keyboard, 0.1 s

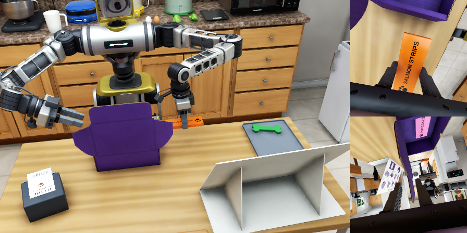R -323 600 846, 87 47 12, -14 0 99, 30. L 15 721 994, 7 100 1, -14 0 99, 47. Base. Camera 840, -1 57 82, 100 3 0

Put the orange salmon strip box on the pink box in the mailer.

L> a23 s4 x2
